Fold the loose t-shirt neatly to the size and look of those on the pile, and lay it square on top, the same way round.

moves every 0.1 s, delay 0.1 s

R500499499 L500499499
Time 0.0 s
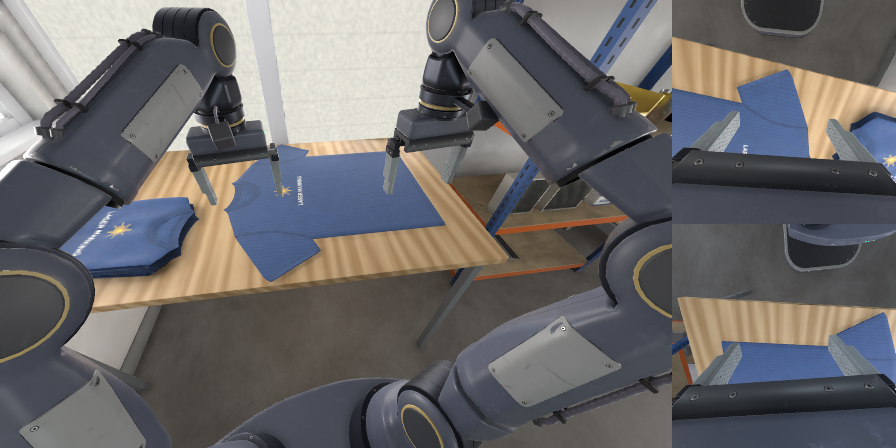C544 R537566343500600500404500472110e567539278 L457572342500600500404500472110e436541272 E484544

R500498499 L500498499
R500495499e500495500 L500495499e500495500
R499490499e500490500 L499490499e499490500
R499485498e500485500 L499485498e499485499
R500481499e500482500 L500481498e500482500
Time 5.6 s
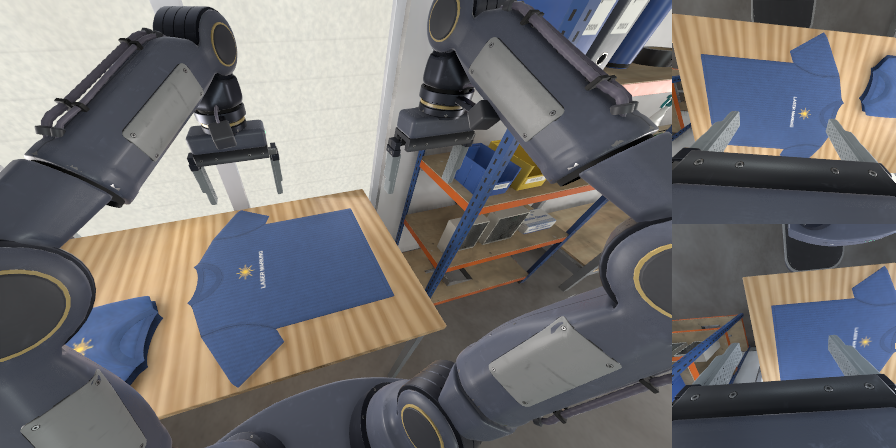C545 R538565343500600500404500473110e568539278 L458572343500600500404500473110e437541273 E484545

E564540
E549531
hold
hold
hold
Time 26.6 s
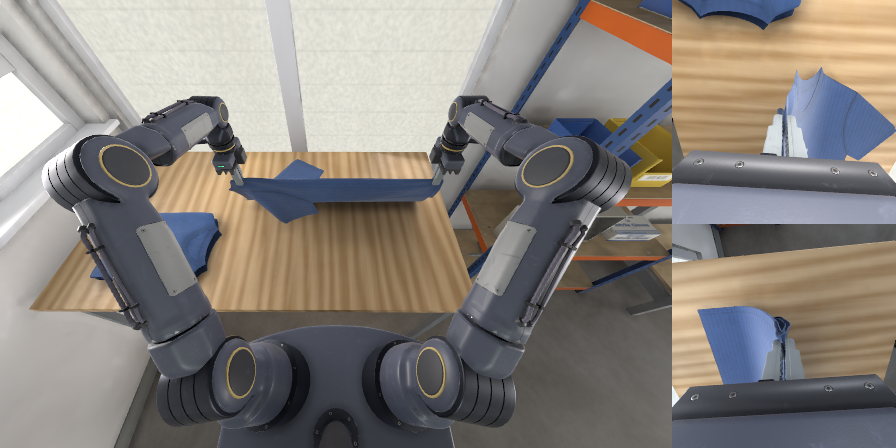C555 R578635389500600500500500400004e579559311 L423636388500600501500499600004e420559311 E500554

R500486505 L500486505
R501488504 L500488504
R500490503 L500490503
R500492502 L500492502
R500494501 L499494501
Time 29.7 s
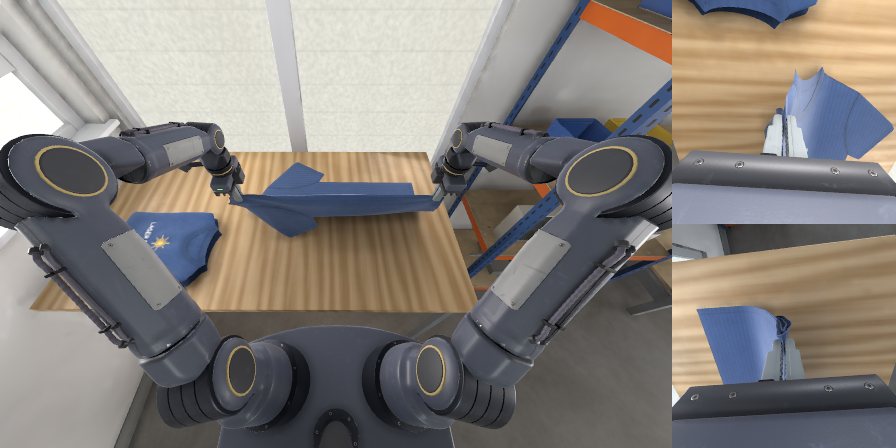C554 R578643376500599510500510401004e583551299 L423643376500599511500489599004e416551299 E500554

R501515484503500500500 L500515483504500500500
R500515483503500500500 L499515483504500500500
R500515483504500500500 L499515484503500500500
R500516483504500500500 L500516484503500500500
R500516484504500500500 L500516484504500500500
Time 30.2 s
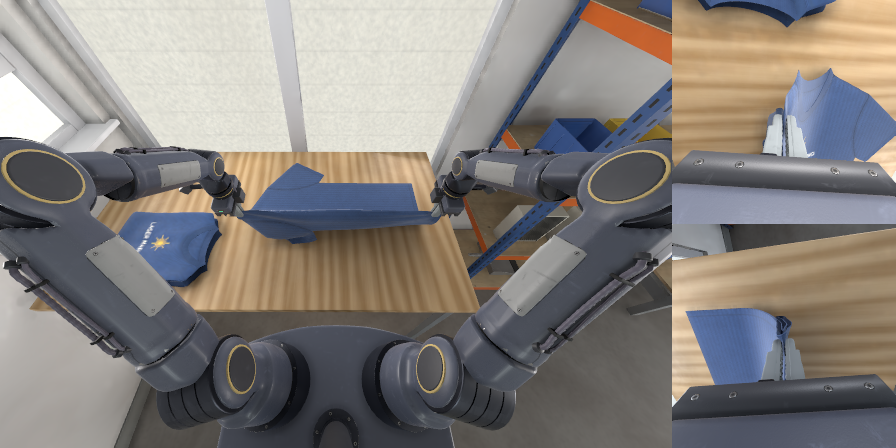C554 R578652368500599517500517401004e584548294 L423652367500599517500483599004e415548294 E500554

R500516484504500499500 L500516483504500500500
R501515485503500499500 L499515484504500500500
R500514486503500500500 L499514486503500501500
R500512488503500500500 L500512489502500500500
R501509491503500500500 L500510491502500500500
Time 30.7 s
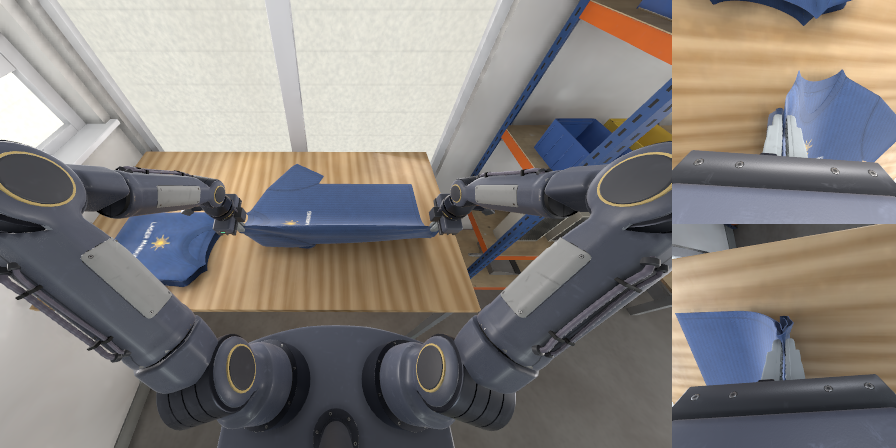C554 R578661360500597523500523403004e585548292 L423661359500597523500477597004e415547292 E500554

R500507493 L500507493
R500504495 L500504495502500500500
R500502497
hold
hold
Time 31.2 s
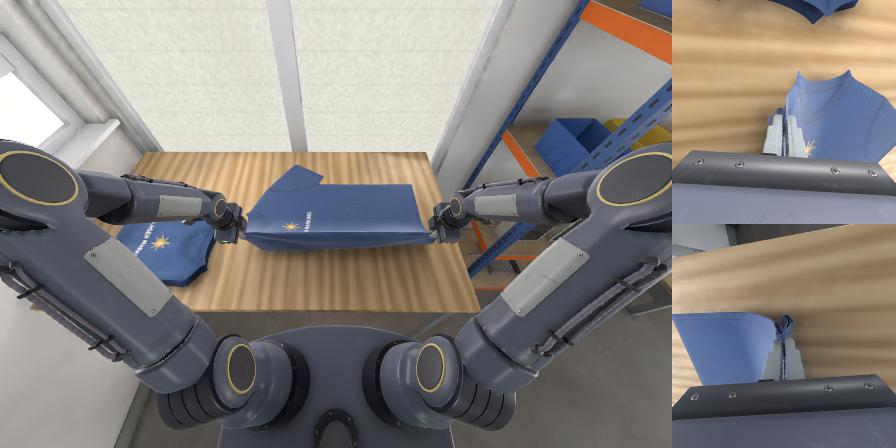C554 R578665357500597525500525403004e585548292 L423665356500597526500474597004e415547292 E500554

hold
hold
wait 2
R500500498501500500500 L500501498
R500502496 L500502496
R501504494 L500504494
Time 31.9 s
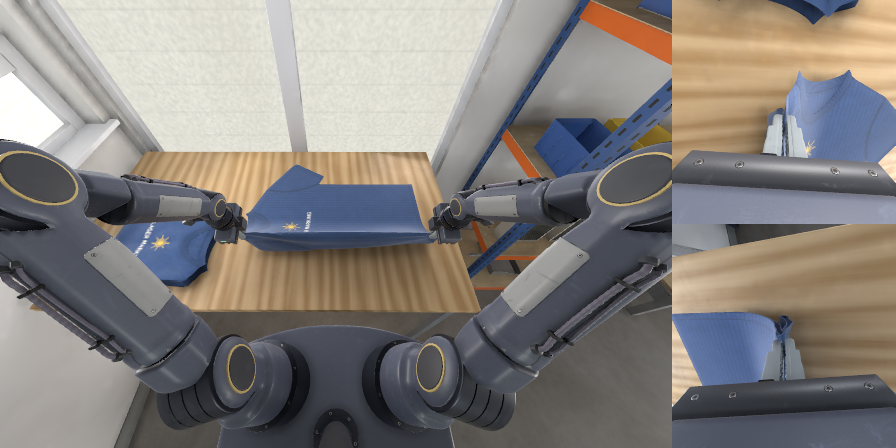C554 R578665357500597526500526403004e585548292 L423665356500597526500474597004e415547292 E500554

R501505493 L499505493
R500507490 L499508490500500501500
R500509488 L499509489
R500510487 L500510487
R500510486 L500510486
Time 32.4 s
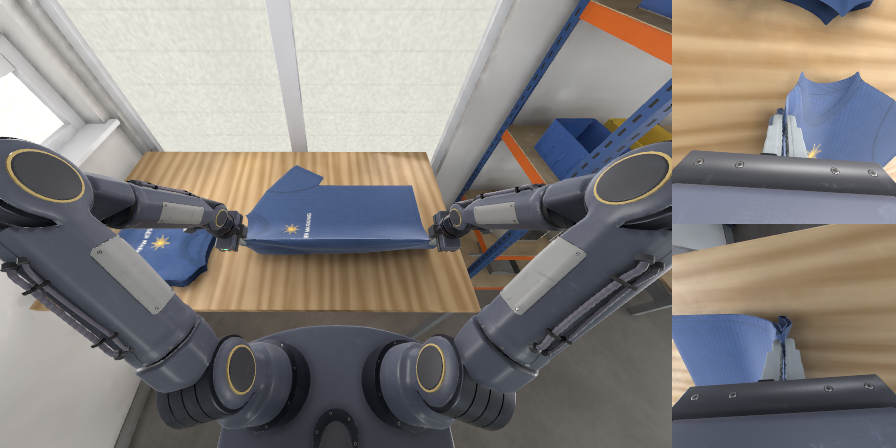C554 R578669352500597526500526403004e585548292 L423669352500597526500474597004e415548293 E500554

R500510485 L500511485
R501510485 L500511486
R501511485 L500511485
R500511486 L500510485
R500510485 L500510485
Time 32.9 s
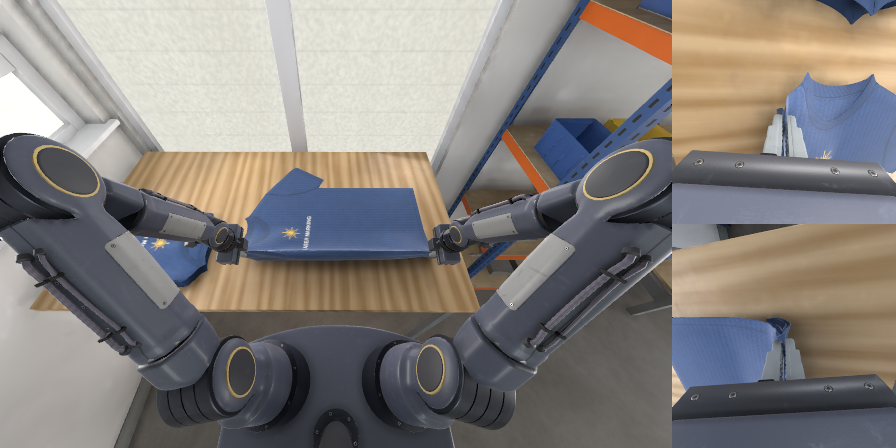C554 R578675345500597526500526403004e583548294 L423675344500597526500474597004e417548295 E500554

R500510485 L499510485
R500510485 L500510485
R500510485 L500509485
R500509485 L500509484
R500509485 L500509484
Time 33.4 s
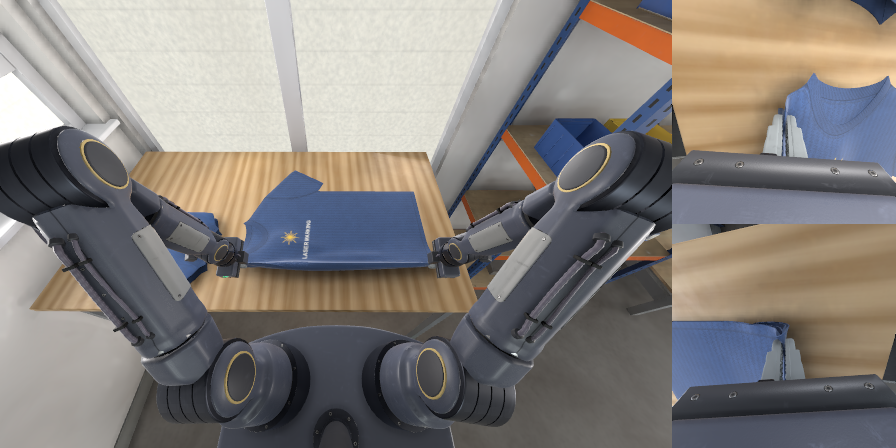C554 R578681337500597526500526403004e580549299 L423681337500597526500474597004e423549300 E500554

R500509484 L500509484
R500509484 L500509484
R499508484500500499500 L501508485
R499507486 L501507486
R499506488 L501506488
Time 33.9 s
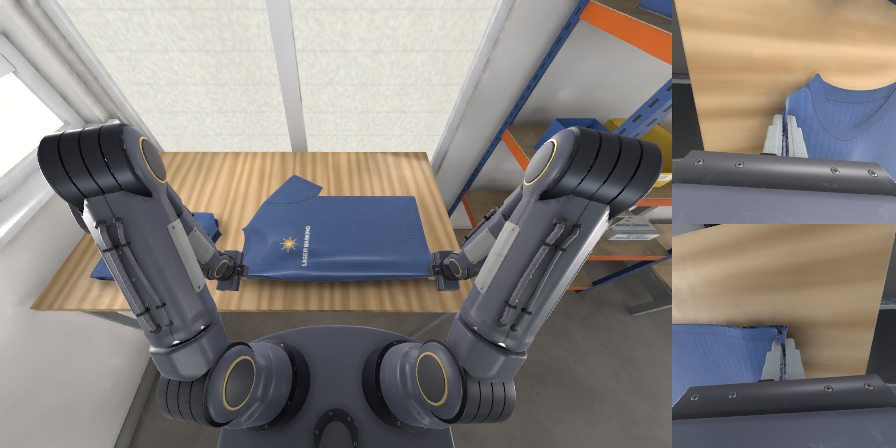C554 R578686329500597526500526403004e574551305 L423686329499597526500474597004e430551307 E500554

R499505490 L501504490
R500503492 L501503492
R500502495 L501502494
R500501496
hold
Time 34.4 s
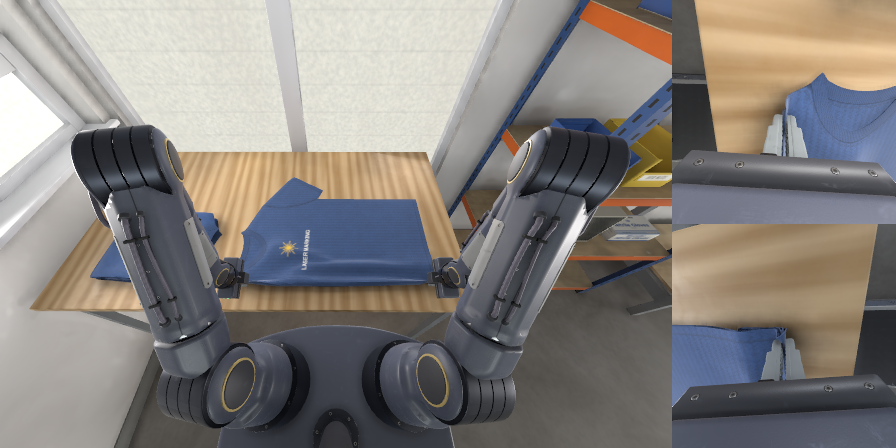C554 R578688325500596526500526404004e571553309 L424688325499597526500474597004e433554311 E500554

hold
hold
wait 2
R500500499500500501510 L500500499500500499510
R500500499500500501516 L500500499500500499516
R500500497 L499499497
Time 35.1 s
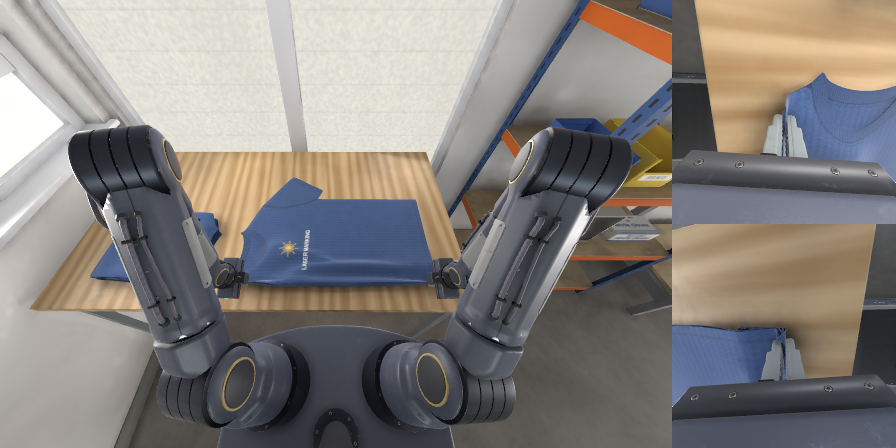C554 R577688325500596526500526404004e571553309 L424688325500597526500474597004e433554311 E500554

R500500496500500500524 L500499495500499500518
R500499494 L500499494
R500498493500500500505 L500499494500500500504
R500497495 L500498494
R500496496 L500496495
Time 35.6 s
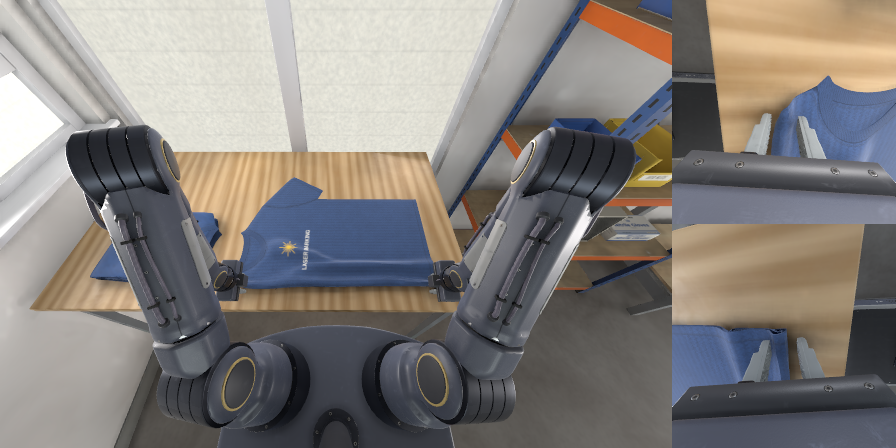C554 R577688323500597526500526403032e572553309 L424688323500597526499474597032e432554311 E500554

R500493496 L500492496
R499489495500500500504 L500489496500500500504
R499485496 L500485497
R500482498500500500504 L500482498501500500504
R500480501 L500480500
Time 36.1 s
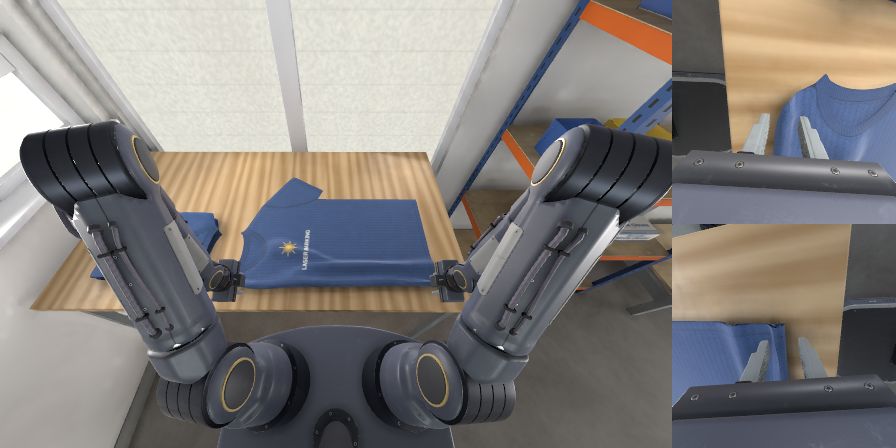C554 R577682321500597526500526403040e573549302 L424682321500597526499474597040e431549304 E500554

R500481502 L500481502
R500488502 L500488502
hold
hold
hold
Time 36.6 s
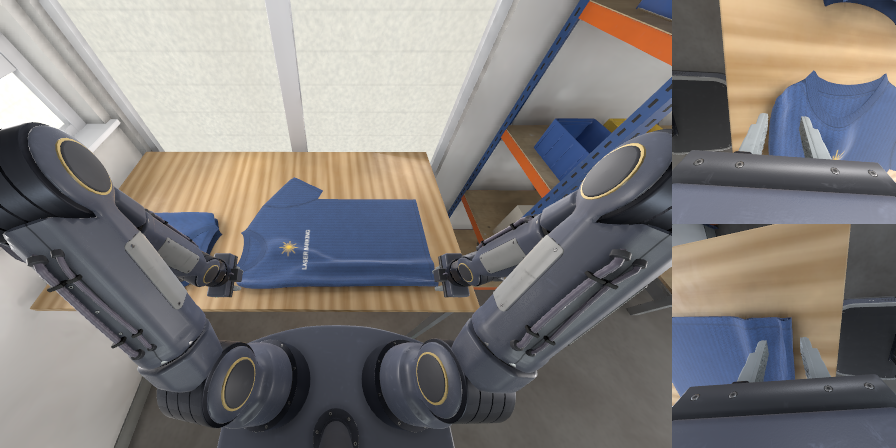C554 R577676322500597526500526403040e577543290 L424676322500597526499474597040e426543292 E500554

R500497503 L500498502499501500500
R500495507499501500503 L500495507498501500503
R500492513498501499500 L499492513497500500500
R500489518497500499505 L499490519497500500505
R500487525496500500500 L500488526497500500500
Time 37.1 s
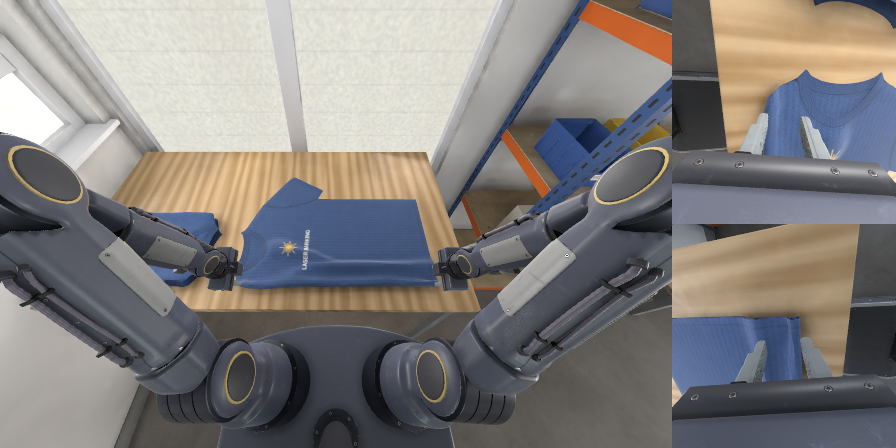C554 R577674327501597524500524403046e578543288 L423674326500597523500477597040e421543288 E500554

R501488530495500500500 L501488530496500500507
R500492533495500500500 L501492533495500500500
R499495536495500501504 L501496536495500500509
R499498537496499501500 L501499538495500500500
R500500538496500500500 L501500538495500500500
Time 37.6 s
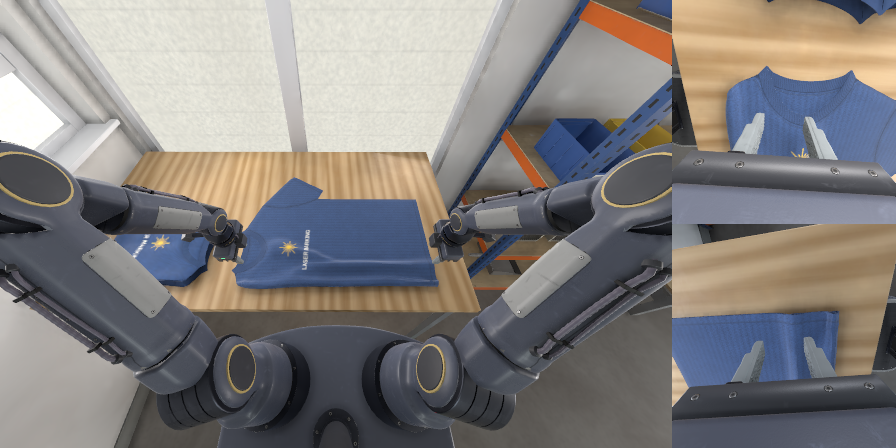C554 R577669344500599515499515401049e584546290 L424670344500599514500486599049e415547291 E500554

R500501539495500500500 L500501539496500500500
R500502540495500500500 L499502540496500500503
R500502539496500500500 L500502539496500500500
R500502539496500500503 L500502538496500500500
R500502537497500500500 L500503537497500500500
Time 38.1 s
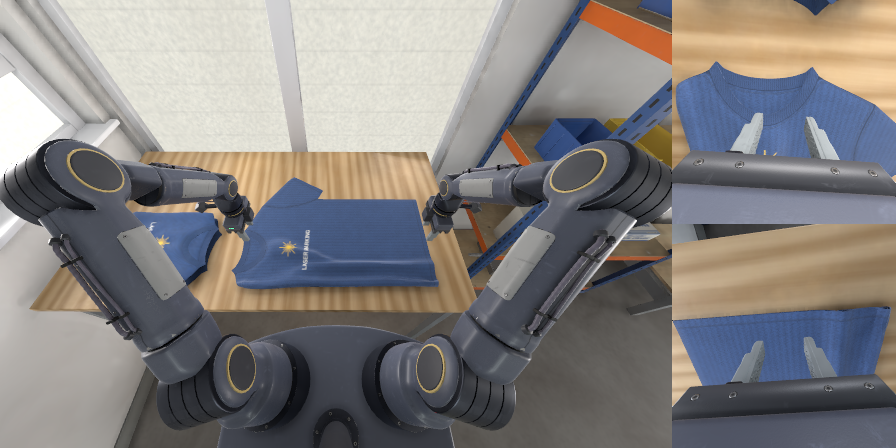C554 R577671366500600506500506400049e584556305 L424671365500600505500495600052e414557305 E500554

R501504536497500500500 L500505536497500500500
R501508535 L500508535498500500500
R500513534499500500500 L500513534499500500500
R500520530499500500500 L500520530499500501500
R500525523 L500525522
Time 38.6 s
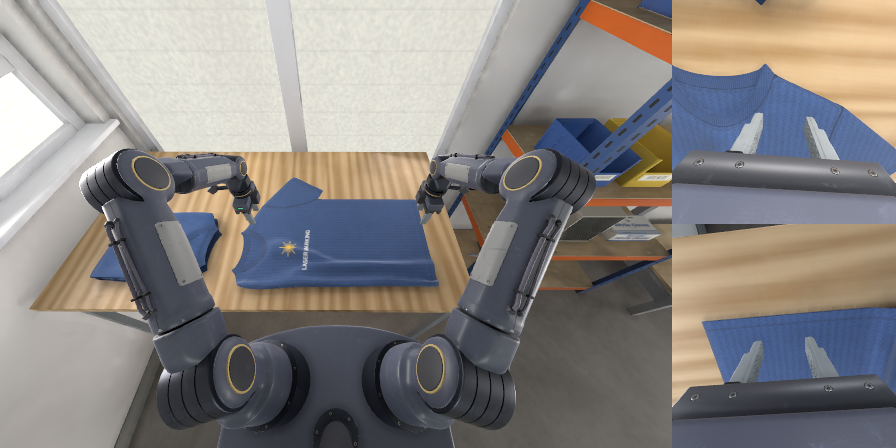C555 R577675385500600500500500400052e582570319 L424676384501600500500500600052e416571319 E500554

R501525512500500499500 L500525513500500500500
R501520503 L500520503
R500515499 L500515499
R500511499 L500511498
R500506499
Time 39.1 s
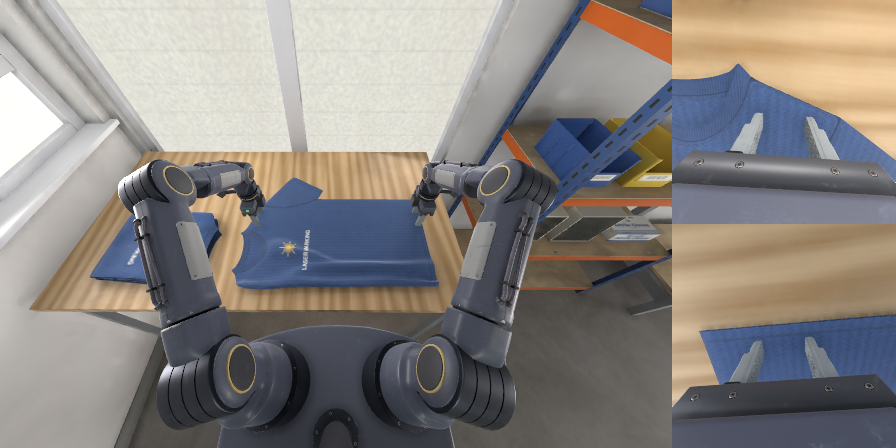C555 R577687390500600500500500400052e581581326 L424687389500600499500501600052e418582326 E500554

L500501499
hold
hold
R499499499500500500506 L500500499500500500506
R499503500 L500503500
R498506501500499501500 L500505502
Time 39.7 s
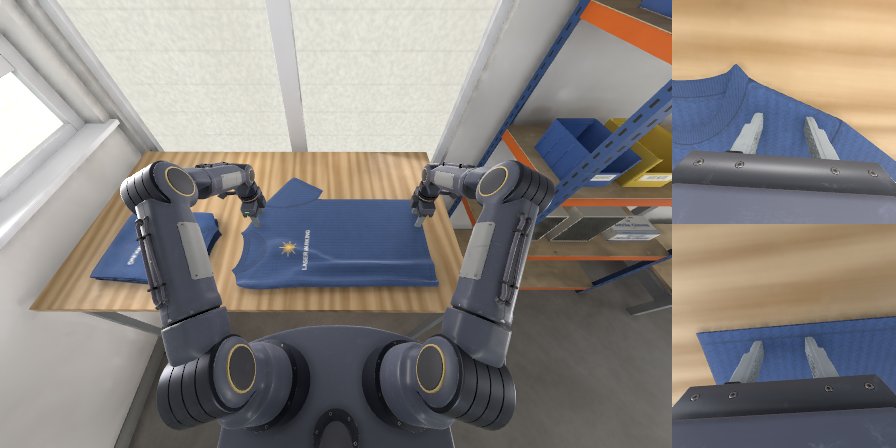C555 R577688390500600500500500400052e581582327 L424689389500600499500501600052e418583327 E500554

R499507501 L500506501
R500506501 L500505500501500500500
R500505500 L500505499
R500505499
hold
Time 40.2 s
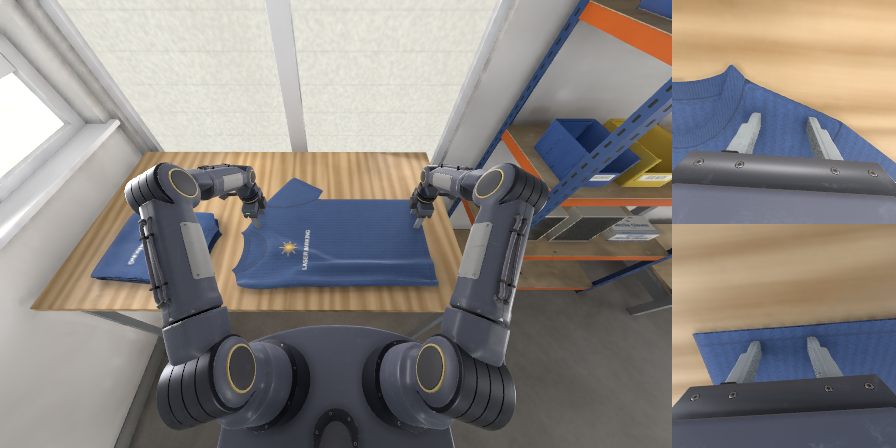C554 R577691391500600500501500400058e581585328 L424690391500600500500500600058e418585328 E500554

R500504499500500500494 L500504499500500500495
hold
hold
R500503499 L500503499
hold
hold
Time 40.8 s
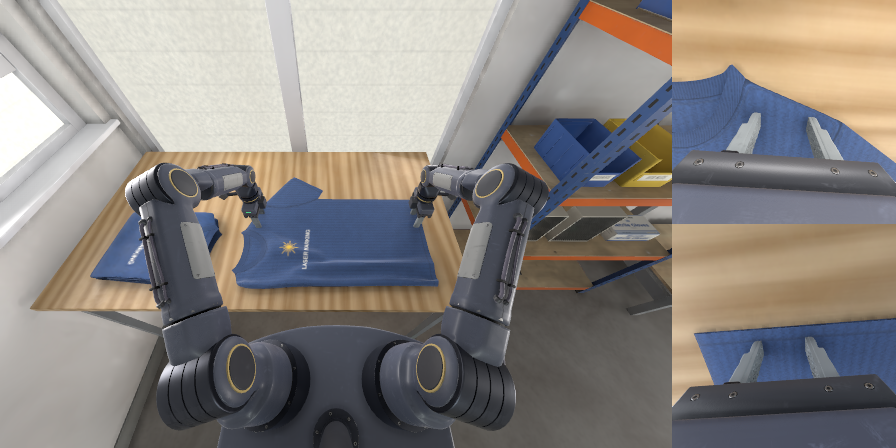C554 R577690391499600500501500400053e581585328 L424690391500600500500500600058e418585328 E500554

hold
hold
R500504498500500500495 L500503498500500500494
hold
hold
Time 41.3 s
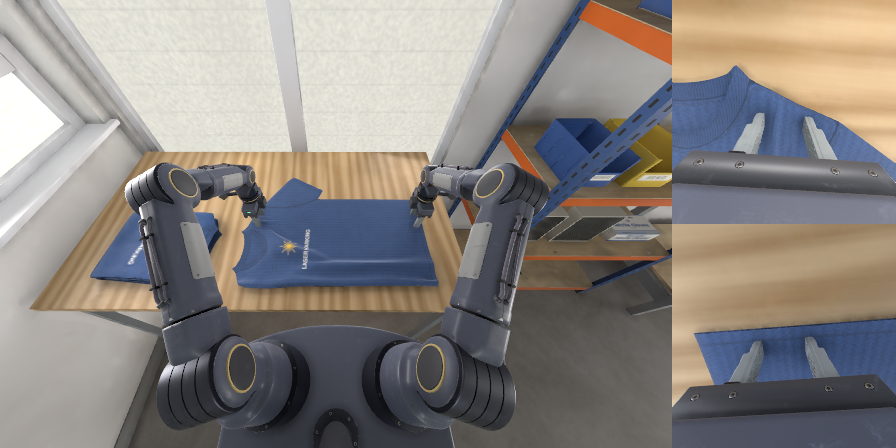C554 R577690391499600500501500400053e581585328 L424690391500600500500500600048e418585328 E500554

R500503498
hold
L500504499
R500504498500500500494 L500504499500500501495
L500503498
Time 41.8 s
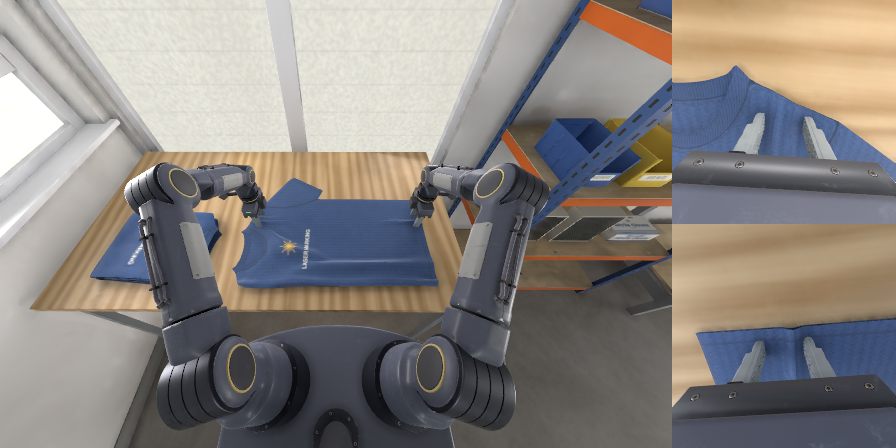C554 R577690391499600500501500400048e581585328 L424690391500600500500500600048e418585328 E500554

hold
hold
hold
L500504499
R500503499500500500495 L500504499500500500494
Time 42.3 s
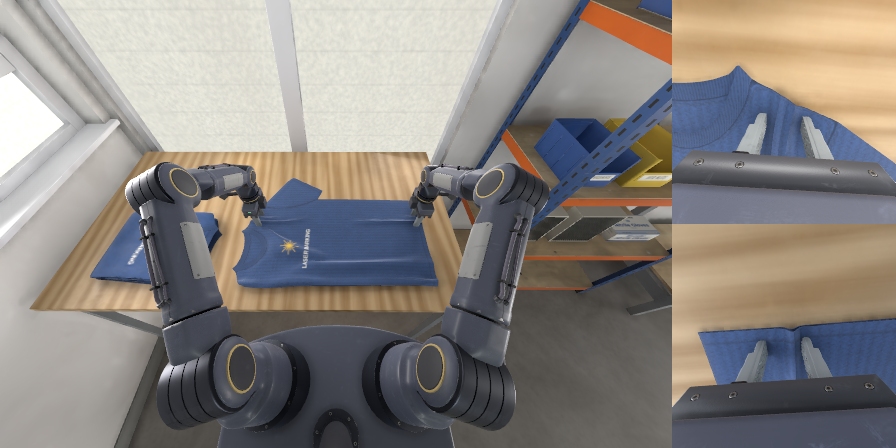C554 R577690391499600500501500400043e581585328 L424690391500600500500500600043e418584328 E500554

hold
R500504498 L499503498
hold
R500504498500500500494 L500503498500500500495
hold
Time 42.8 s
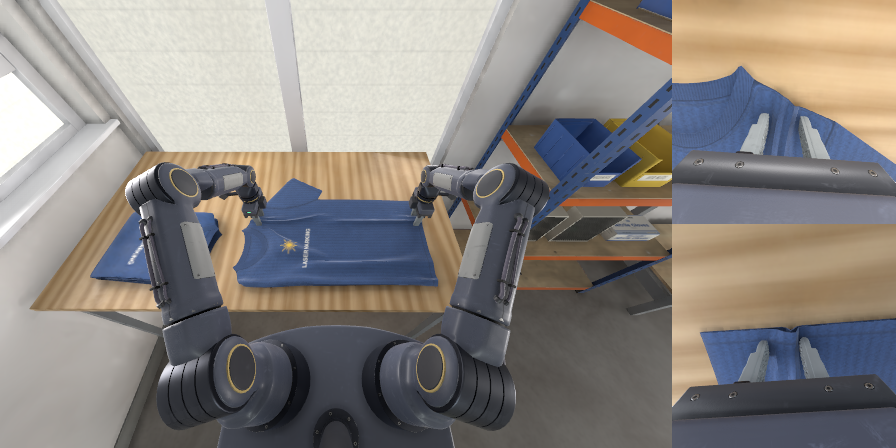C554 R577690391499600500501500400038e581585328 L424690391500600500500500600038e418585328 E500554

R500504498500500500495 L500504499500500500494
hold
R500503498500500499494 L500503499500500500495
hold
R500504499500500500494 L500504498500500500494
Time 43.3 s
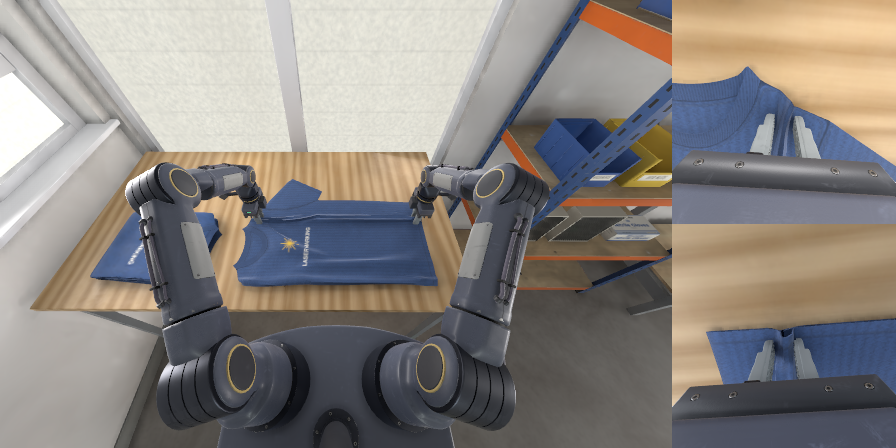C554 R577690391500600500500500400023e581584328 L424690391500600500500500600023e418585328 E500554

hold
R500504498500500500495 L499503498500500500494
hold
R500503498499500500495 L500504498500500500496
hold
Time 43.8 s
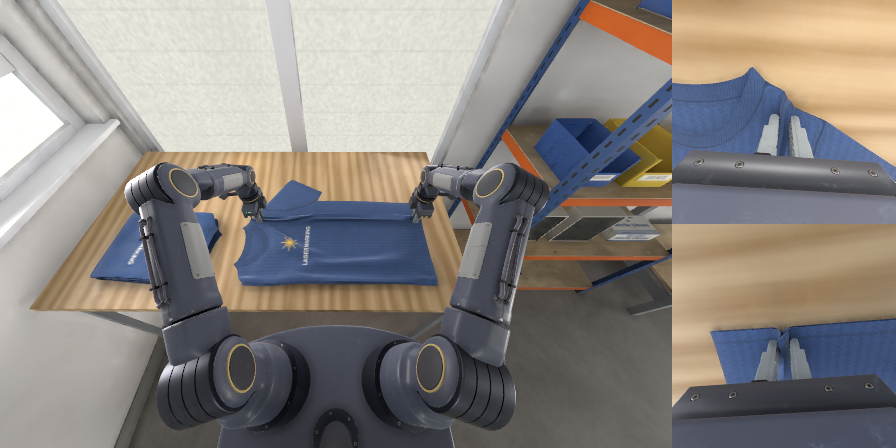C554 R577690391500600501501501400014e581584328 L424690391500600500500500600013e418585328 E500554

R500504498500500500495 L500503499500500500495
L500503499500500500495
hold
L500504498
hold
hold
L500503499
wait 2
R500502497 L499501498
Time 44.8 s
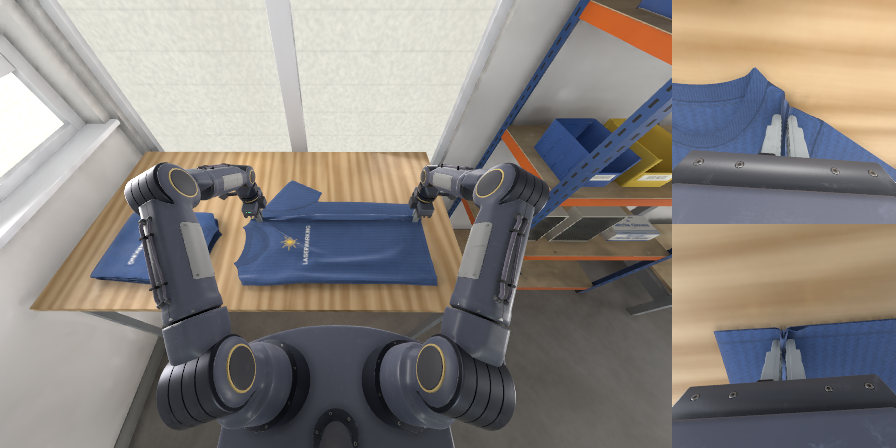C554 R577690391500600501501501400005e581584328 L424690391500600500500500600007e418585328 E500554

R500499496499501500500 L499499497499501501500
R500495495 L499495496
R500490494499500499500 L499490494500500500500
R501486492 L498486492
R501485489 L499484490
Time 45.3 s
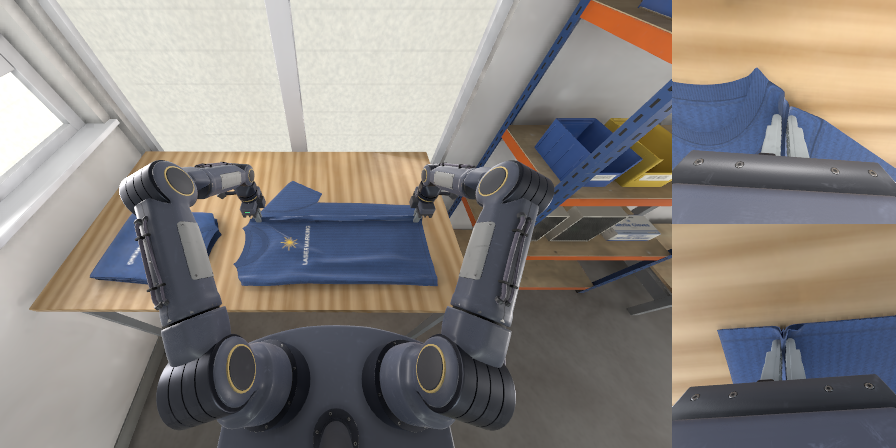C555 R577688389500600499500499400005e581582326 L423687389500600500500500600006e418582326 E500554

R501484488 L499484489
R501485488 L499485488
R501485487 L499486487
R501486486 L500487486
R501488486 L500489486
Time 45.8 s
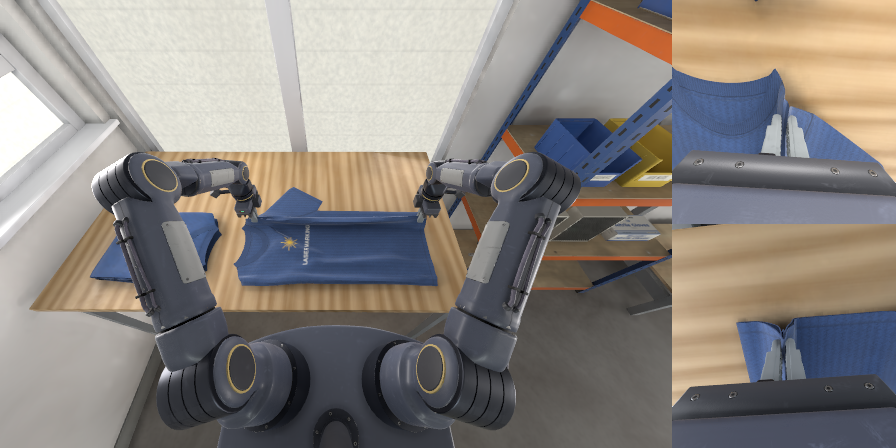C555 R577680383500600499500499400005e582574322 L423680383500600500500500600006e416574321 E500554

R501491488 L499491488
R500495491 L499494491
R500496494 L500496494
R500498496 L500498496
hold
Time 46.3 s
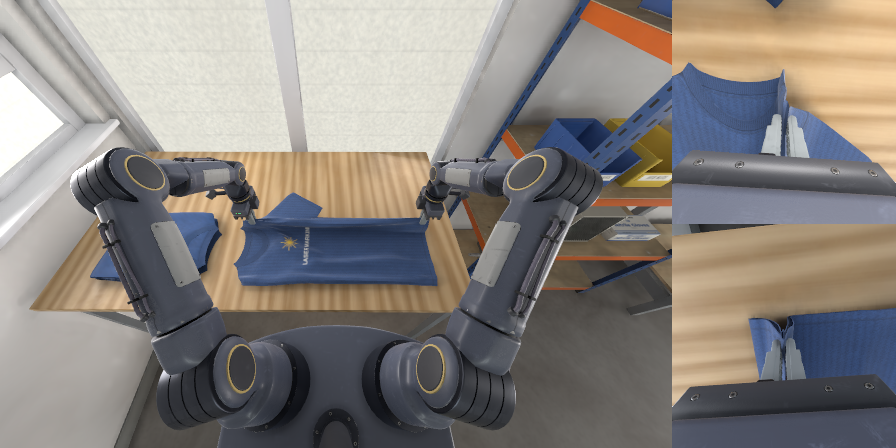C555 R578676378500600499500499400005e583569318 L423676378500600500500500600006e416569317 E500554

hold
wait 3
R501498498 L500498498
R501496497501500501500 L500496497
R500494495 L500494495
R500493494 L500493494
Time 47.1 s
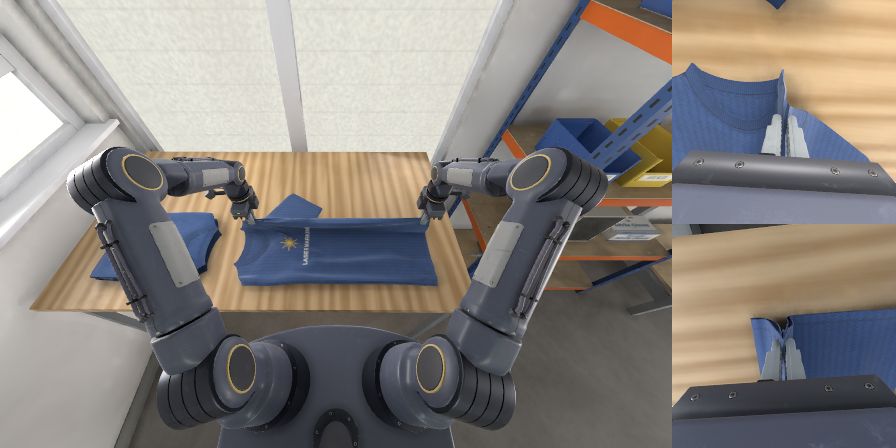C555 R578675378500600500500500400005e583568317 L423675378500600500500500600006e415568317 E500554

R500492493 L500492493
R501490493 L500490492
R501488491 L499488490
R500486489 L499487489
R500485487 L500485488
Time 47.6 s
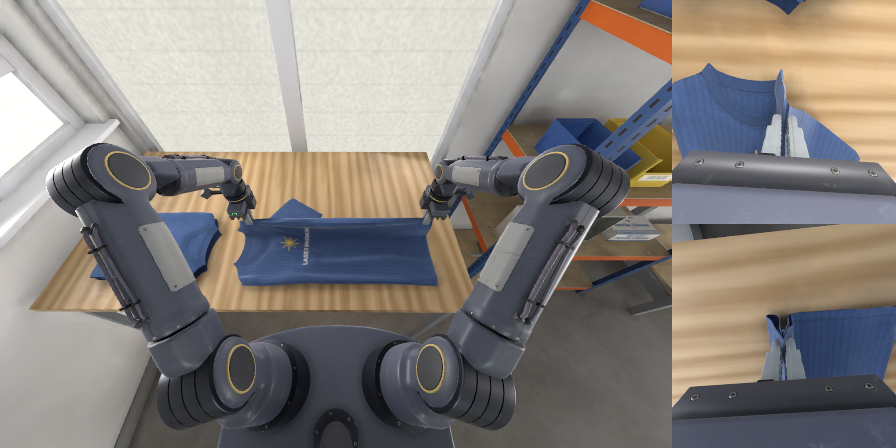C555 R578671374500600500500500400005e584564313 L423671374500600500500500600006e415564313 E500554

R501483486 L500483487
R501483485 L500483485
R500482484 L499482484
R500482484 L499482484
R501482484 L500482484
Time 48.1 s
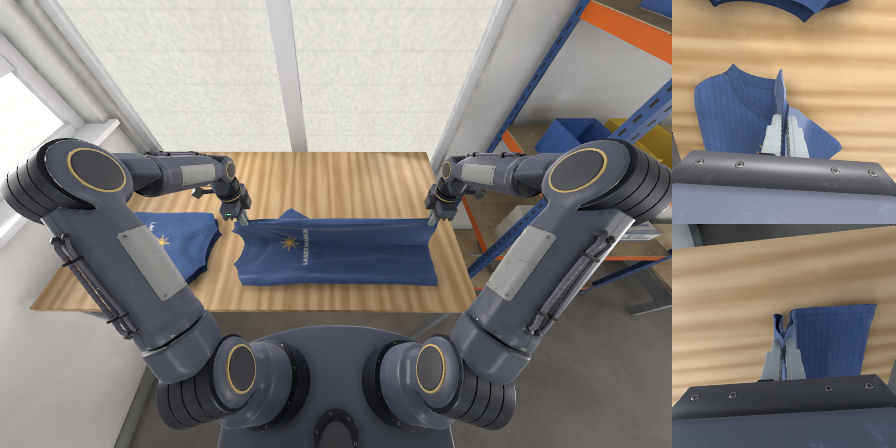C554 R578662367500600500500500400005e584556305 L423662367500600500500500600006e415557305 E500554

R501482484 L500482484
R501483484 L500482484
R500483484 L499483483
R500483483 L499483483
R500483483 L499483483
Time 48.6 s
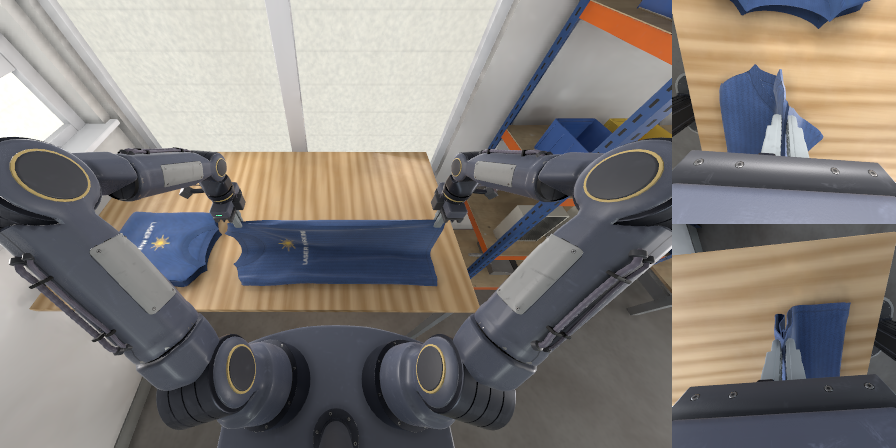C554 R578653359499600500500500400005e584549295 L423653358500600500500500600006e415549296 E500554

R501483483 L500484483
R501483483 L500484483
R500484482 L500484482
R500485482 L500484483
R500485482 L500484482
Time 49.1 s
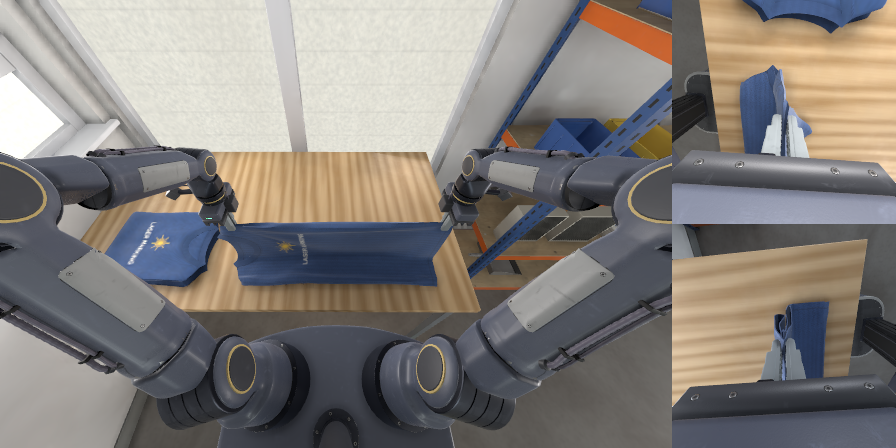C554 R578644350499600500500500400005e583544285 L423644350500600500500500600006e415544285 E500554

R501485482 L499485482
R501485482 L499485482
R500485482 L500486482
R500486482 L500486482
R500488484 L500488484
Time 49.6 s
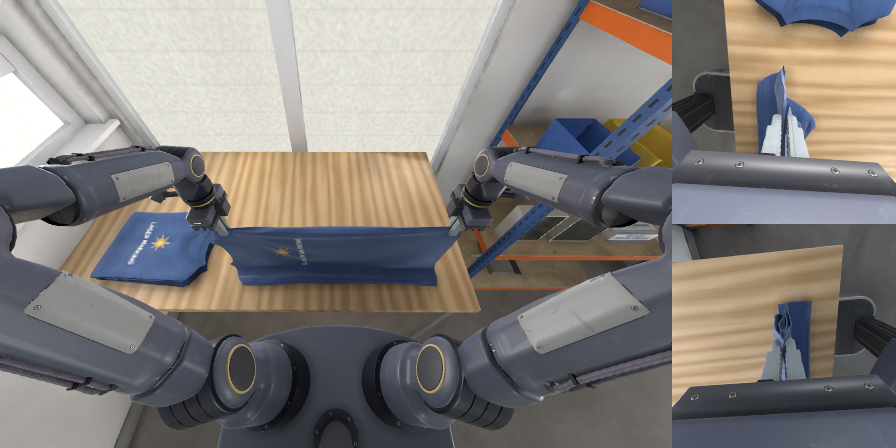C554 R578636341499600500500500400005e582539273 L423637341500600500500500600006e417540274 E500554

R501490486 L499489486
R501491487 L500491487
R500492488 L500492488
R500493490 L500493490
R500495492 L499495492
